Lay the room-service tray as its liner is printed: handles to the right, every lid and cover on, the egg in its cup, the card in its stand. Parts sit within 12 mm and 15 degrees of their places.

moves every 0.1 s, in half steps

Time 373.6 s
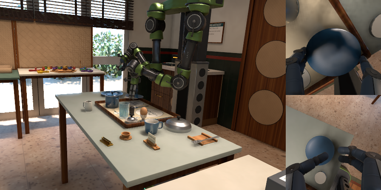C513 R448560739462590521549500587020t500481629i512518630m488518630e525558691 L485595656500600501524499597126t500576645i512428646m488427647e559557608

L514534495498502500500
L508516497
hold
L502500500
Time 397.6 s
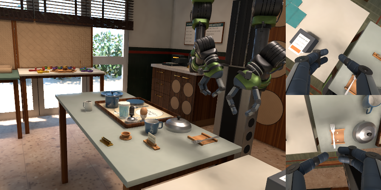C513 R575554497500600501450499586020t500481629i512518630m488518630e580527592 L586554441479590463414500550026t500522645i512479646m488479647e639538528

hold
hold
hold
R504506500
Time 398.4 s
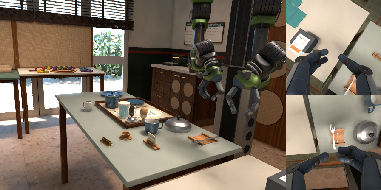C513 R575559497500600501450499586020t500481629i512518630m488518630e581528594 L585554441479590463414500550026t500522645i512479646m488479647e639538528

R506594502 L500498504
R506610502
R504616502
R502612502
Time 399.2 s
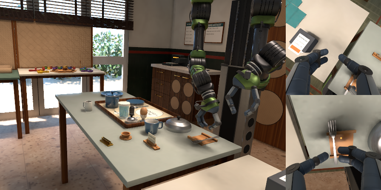C513 R576595497500600501450499586020t500481629i512518630m488518630e582529597 L585554441479590463414500550026t500522645i512479646m488479647e639538528

R500528502
R500512502
R502504502
R502500502
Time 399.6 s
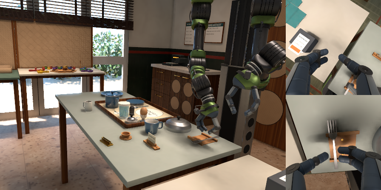C513 R576599497500600500450499586020t500481629i512518630m488518630e582529596 L585554441479590463414500550026t500522645i512479646m488479647e639538528

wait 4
R500498504
R498498504
hold
hold
hold
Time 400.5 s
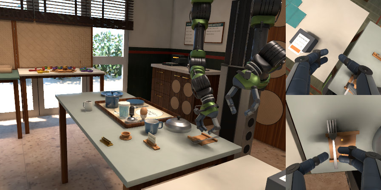C513 R576599497500600500450500586020t500481629i512518630m488518630e582529596 L585554441479590463414500550026t500522645i512479646m488479647e639538528

R500506504
R500514506498498500500
R498528506
R498536506
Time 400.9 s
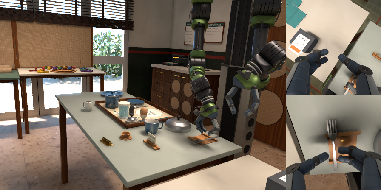C513 R576601497500600500449500586020t500481629i512518630m488518630e581529597 L585554441479590463414500550026t500522645i512479646m488479647e639538528

R498536504
R500530502
R500520502
R502514504
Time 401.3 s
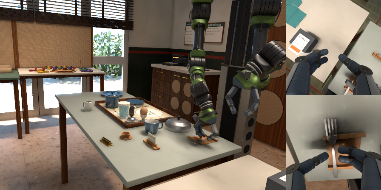C513 R575607497500600500449500586020t500481629i512518630m488518630e581528595 L585554441479590463414500550026t500522645i512479646m488479647e639538528

hold
hold
hold
Rt500504500i500496500m500496500
R500498502t500505500i500495500m500495500
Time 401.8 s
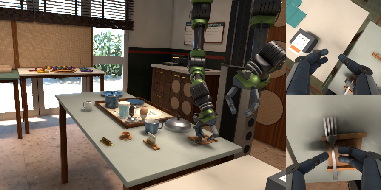C513 R576608498500600500449500586019t500481629i512518630m488518630e581528595 L585554441479590463414500550026t500522645i512479646m488479647e639538528

Rt500505500
Rt500505500i500495500m500495500
Rt500505500i500495500m500495500
Rt500505500i500495500m500495500
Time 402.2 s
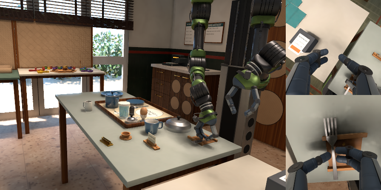C513 R575608497500600500449500586007t500487629i512512630m488512630e581528595 L585554441479590463414500550026t500522645i512479646m488479647e639538528

Rt500505500i500495500m500495500
Rt500505500i500498500m500498500
Rt500501500i500499500m500499500
Rt500502498i500497498m500497498
Rt500504496i500495497m500495497
Rt500506495i500494496m500494496
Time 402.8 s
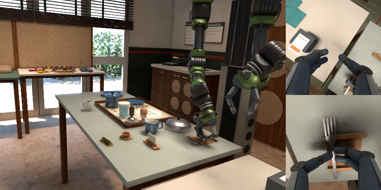C513 R575608497500600500449500586003t500490629i512510631m488510631e581528595 L585554441479590463414500550026t500522645i512479646m488479647e639538528

Rt500506496i500495497m500495497
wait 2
R500496502
R500490502
R500480502
R498468504
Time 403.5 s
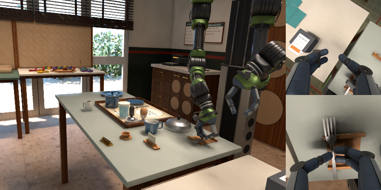C513 R575606497500600500449500586003t500490629i512510631m488510631e581528595 L585554441479590463414500550026t500522645i512479646m488479647e639538528

R497452510
R491436519
R477424540
R463422561
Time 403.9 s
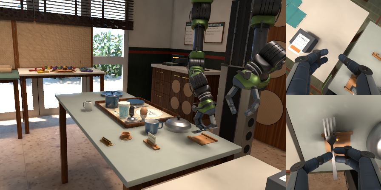C513 R573595502500600499449500586003t500490629i512510631m488510631e581531600 L585554441479590463414500550026t500522645i512479646m488479647e639538528

R448432584
R442446599
R434462609502500498500
R430474612
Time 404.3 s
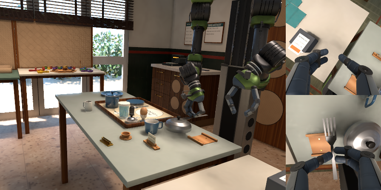C513 R562586519500600499449501586003t500490629i512510631m488510631e581536614 L585554441479590463414500550026t500522645i512479646m488479647e639538528

R431484614
R431490614
R431496614
R431502614
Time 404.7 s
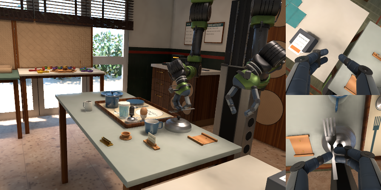C513 R550584538501600499449501586003t500490629i512510631m488510631e583538627 L585554441479590463414500550026t500522645i512479646m488479647e639538528

R431508614
R431514614
R431522614
R434532609
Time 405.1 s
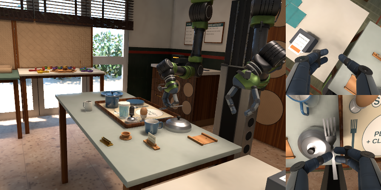C513 R538586556501600499449501586003t500490629i512510631m488510631e587539635 L585554441479590463414500550026t500522645i512479646m488479647e639538528

R440548601
R449560586
R463568563
R477566540
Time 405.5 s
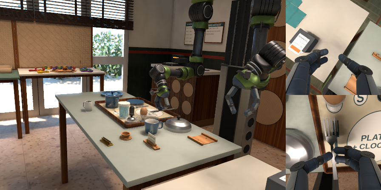C513 R529596572501600499449501586003t500490629i512510631m488510631e589539638 L585554441479590463414500550026t500522645i512479646m488479647e639538528

R488552521
R495534510
R498518504
hold
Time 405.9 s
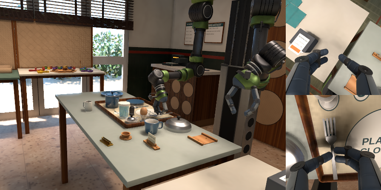C513 R527603574501600500449500586003t500490629i512510631m488510631e589539638 L585554441479590463414501550026t500522645i512479646m488479647e639538528

hold
hold
R502504504
R502510506
R502518506
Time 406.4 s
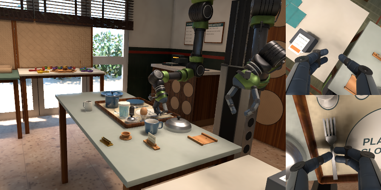C513 R527605574501600500449500586003t500490629i512510631m488510631e589539638 L585554441479590463414501550026t500522645i512479646m488479647e639538528

R500522504500500502500
R500522502
R500518502
R500512502
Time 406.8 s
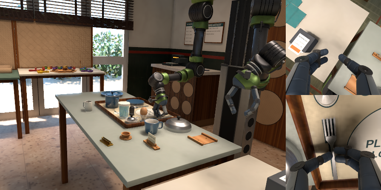C513 R527609575500600500449500586003t500490629i512510631m488510631e589539638 L585554441479590463414501550026t500522645i512479646m488479647e639538528

Rt500505498i500496498m500496498
Rt500502499i500499499m500499499
R502502502t500499500i500501500m500501500
Rt500497500i500502500m500502500
Rt500496500i500504500m500504500
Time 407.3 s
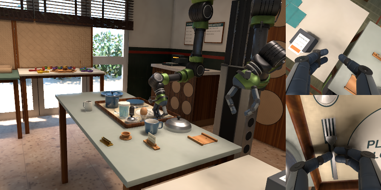C513 R527609575500600500449500586004t500490629i512510631m488510631e589539638 L585554441479590463414500550026t500522645i512479646m488479647e639538528

Rt500494500i500505500m500505500
Rt500496500
R500498502
hold
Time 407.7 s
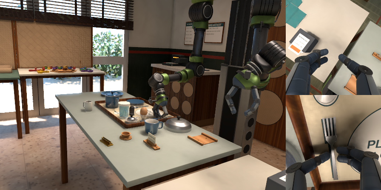C513 R527610575500600500449500586014t500484629i512515631m488515631e589539638 L585554441479590463414501550026t500522645i512479646m488479647e639538528

hold
R500488502
R500476500
R497454490500496500500
R496438478500492500500
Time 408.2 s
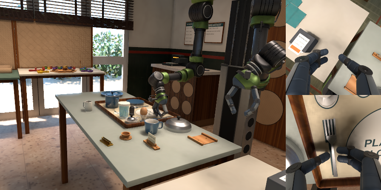C513 R527606574500600500449500586014t500484629i512515631m488515631e589539638 L585554441479590463414501550026t500522645i512479646m488479647e639538528

R486426449500486500500
R480426423500480498500
R472434396500472498500
R469448384500468498500
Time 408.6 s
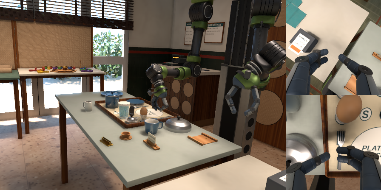C513 R524595565500600500441500581014t500484629i512515631m488515631e580538631 L585554441479590463414501550026t500522645i512479646m488479647e639538528

R466464376500464500500
R466474374498466500500
R466480376498468500500
R469484380498474500500
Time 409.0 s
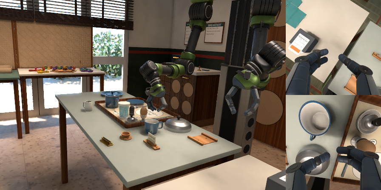C513 R517588540500600500424500565014t500484629i512515631m488515631e564532613 L585554441479590463414501550026t500522645i512479646m488479647e639538528

R472488396500480500500
R478494418498486500500
R486500445498492500500
R492506469498496500500
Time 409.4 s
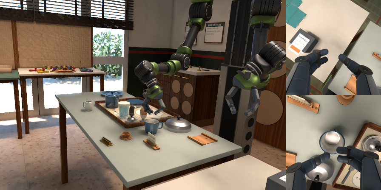C513 R513587523500600500418500557014t500484629i512515631m488515631e555523599 L585554441479590463414500550026t500522645i512479646m488479647e639538528

R497506486
hold
hold
R500498502
hold
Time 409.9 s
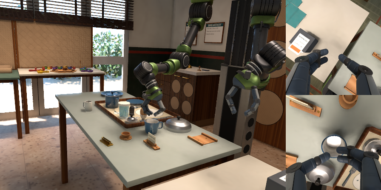C513 R512588521500600500417500556014t500484629i512515631m488515631e553522596 L585554441479590463414500550026t500522645i512479646m488479647e639538528

hold
Rt500497503i500502502m500502502
Rt500485512i500514511m500514511
Rt500463519i500536518m500536518
Rt500450514i500549514m500549514
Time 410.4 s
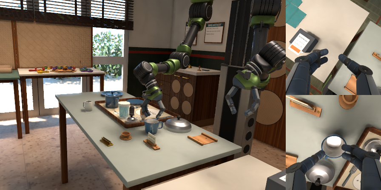C513 R512588521500600500417500556040t500470641i512528642m488528642e553522596 L585554441479590463414500550026t500522645i512479646m488479647e639538528

Rt500456505i500545505m500545505
hold
Rt500487498i500513498m500513498
Rt500495499i500505499m500505499
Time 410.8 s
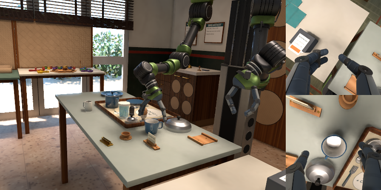C513 R512588521500600500417500556126t500426646i512573647m488573647e553522597 L585554441479590463414500550026t500522645i512479646m488479647e639538528

hold
Rt500509500i500491500m500491500
Rt500512500i500488500m500488500
Ri500489500
Rt500510499i500490499m500490499
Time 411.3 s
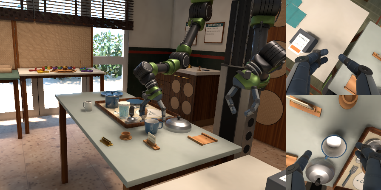C513 R512588521500600500417500556110t500436646i512563647m488563647e553522597 L585554441479590463414500550026t500522645i512479646m488479647e639538528

Rt500510499i500490499m500490499
Rt500505500i500499500m500499500
Rt500504500i500497500m500497500
Rt500503500i500496500m500496500
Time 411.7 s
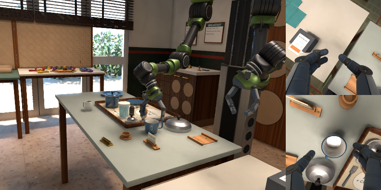C513 R512588521500600500417500556097t500443646i512557647m488557647e553522597 L585554441479590463414500550026t500522645i512479646m488479647e639538528

Rt500503500i500497500m500496500
Rt500506500i500495500m500495500
Rt500501500i500499500m500499500
Rt500504500i500496500m500496500
Rt500499500i500499500m500499500
hold
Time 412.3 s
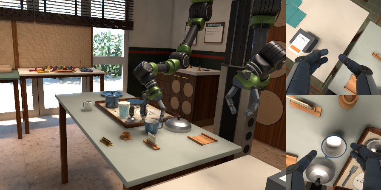C513 R512588521500600500417500556085t500449646i512551647m488551647e553522597 L585554441479590463414500550026t500522645i512479646m488479647e639538528

R500502502t500499500
R500508504500498500500
R500520504
R500534504500496500500
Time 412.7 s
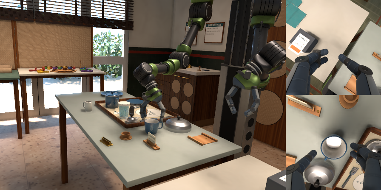C513 R512591521500600500417500556086t500448646i512551647m488551647e553521596 L585554441479590463414500550026t500522645i512479646m488479647e639538528

R502542504
R502540502
R502532504
R500522502
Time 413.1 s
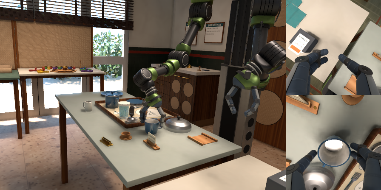C513 R512598521500600500416500554086t500448646i512551647m488551647e552520595 L585554441479590463414500550026t500522645i512479646m488479647e639538528

R500512504
hold
hold
Rt500504500i500496500m500496500
Rt500505500i500495500m500495500
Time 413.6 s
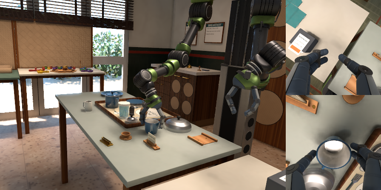C513 R512599521500600500416500555085t500448646i512550647m488550647e552520594 L585554441479590463414500550026t500522645i512479646m488479647e639538528

R502498502t500505500m500495500
Rt500505500i500495500m500495500
Rt500505500i500495500m500495500
Rt500505500i500495500m500495500
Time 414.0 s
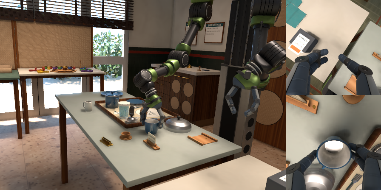C513 R512599521500600500416500555073t500455646i512545647m488544647e552520594 L585554441479590463414500550026t500522645i512479646m488479647e639538528

Rt500505500i500495500m500495500
Rt500505500i500501500m500495500
Rt500501500i500499500m500499500
Rt500504500i500496500m500497500
Rt500508499i500493500m500494500
Rt500509499i500493500m500492500
Rt500510499i500492499m500492499
Rm500492499
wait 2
R500488502
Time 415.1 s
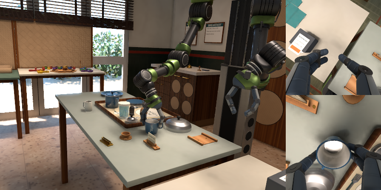C513 R512599521500600500416500555066t500459645i512542647m488541647e552520594 L585554441479590463414500550026t500522645i512479646m488479647e639538528

R500474502498498502500
R496450502494496504500
R492428505490492507500
R478404506489488509500
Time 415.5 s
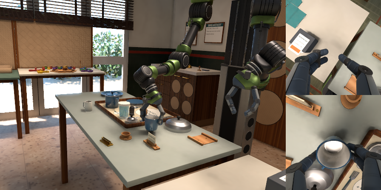C513 R512594521499600498415500553066t500459645i512542647m488541647e553522597 L585554441479590463414500550026t500522645i512479646m488479647e639538528

R462390507487484511500
R438390509487482513500
R417398513487482513500
R399414514489480515500
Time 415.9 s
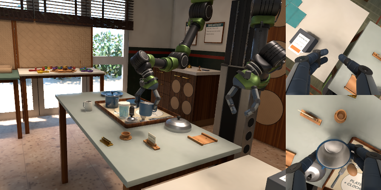C513 R502573522491599489410497544066t500459645i512542647m488541647e551521598 L585554441479590463414500550026t500522645i512479646m488479647e639538528

R387432519491478517500
R380452525492476521500
R376466532494474523500
R377478540496472524500
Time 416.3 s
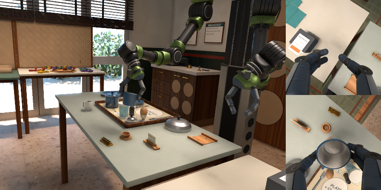C513 R481564525482597481406488531066t500459645i512542647m488541647e540514597 L585554441479590463414500550026t500522645i512479646m488479647e639538528

R377486548498472524500
R382494559500470526500
R389496571502468528500
R400498584506468532500
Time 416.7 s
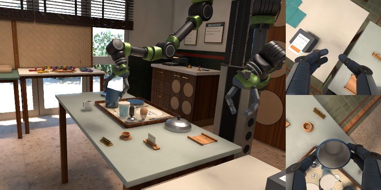C513 R459563534472593477404474513066t500459645i512542647m488541647e530507598 L585554441479590463414500550026t500522645i512479646m488479647e639538528

R413498597508468531500
R432498608512468531500
R451498614514468531500
R471498619516468531500
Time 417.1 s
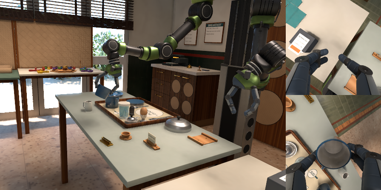C513 R445562552459588475411456492066t500459645i512542646m488541647e528509606 L585554441479590463414501550026t500522645i512479646m488479647e639538528

R485498620518470531500
R502498622522470528500
R513498621524470528500
R528500622528472524500
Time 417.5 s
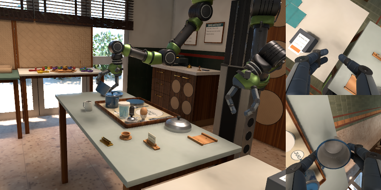C513 R443562571450583476422444472066t500459645i512542646m488541647e537520615 L585554441479590463414501550026t500522645i512479646m488479647e639538528

R536500624530472522500
R544498623531472518500
R550498624533472515500
R556498622535474511500
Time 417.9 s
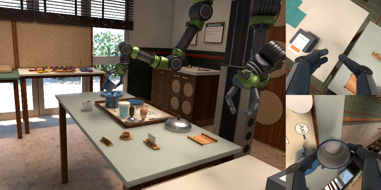C513 R450562596442580482438443446066t500459645i512542646m488541647e550529624 L585554441479590463414501550026t500522645i512479646m488479647e639538528

R562500622535476507500
R565500619534478503500
R567504617534480497500
R569508615533480491500
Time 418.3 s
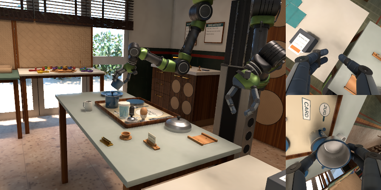C513 R461563617442581490449455427066t500459645i512542646m488541647e564535631 L585554441479590463414501550026t500522645i512479646m488479647e639538528

R571514611531482484500
R571522607528482478500
R568528601524484472500
R563534591520486468500
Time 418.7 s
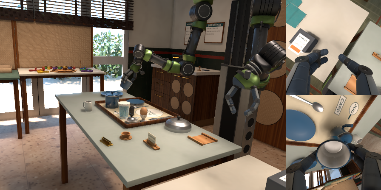C513 R473566637453588499454474415066t500459645i512542646m488541647e573537635 L585554441479590463414501550026t500522645i512479646m488479647e639538528

R556538580515488465500
R547542567509488465500
R538546555505490465500
R532554548503490464500
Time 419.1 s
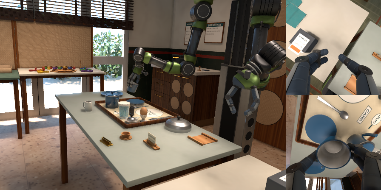C513 R482574650473596502457490410066t500459645i512542646m488541647e574538637 L585554441479590463414501550026t500522645i512479646m488479647e639538528

R527562542501490462500
R520562531499490466500
R514554519498492472500
R507538510496496480500
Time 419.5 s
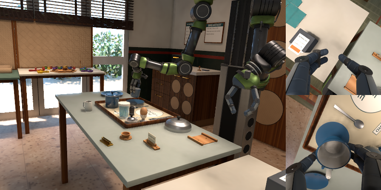C513 R486585656494600501461499408066t500459645i512542646m488541647e569537638 L585554441479590463414501550026t500522645i512479646m488479647e639538528

R502524504497498488500
R502512500500498494500
R502504500
hold
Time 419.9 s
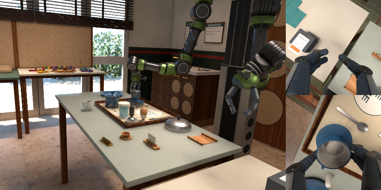C513 R487589656500600500462500407066t500459645i512542646m488541647e567536638 L585554441479590463414501550026t500522645i512479646m488479647e639538528

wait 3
R502498500
hold
hold
R502504498
R500512496
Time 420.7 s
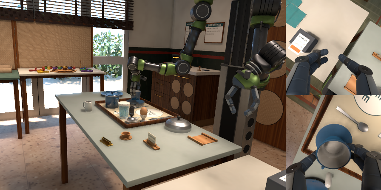C513 R487590656500600500462500407066t500459645i512542646m488541647e567536638 L585554441479590463414501550026t500522645i512479646m488479647e639538528

R500522496
R500528498
R502526500
R502520502
